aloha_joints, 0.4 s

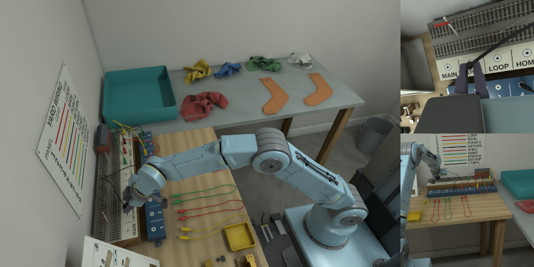R joints 10 43 -3 73 10 36 -36, 772 -122 108, 58 2 -82, 3 -100 0, 10. Torso joints 451. Base. Camera 624 348 865, -14 -71 -69, -98 20 0
[0.177, 0.752, -0.050, 1.272, 0.173, 0.623, -0.627, 0.14, 0.451, 0.000, 0.000, 0.000]

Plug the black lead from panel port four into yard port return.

[0.194, 0.760, -0.030, 1.281, 0.189, 0.611, -0.636, 0.01, 0.451, 0.000, 0.000, 0.000]
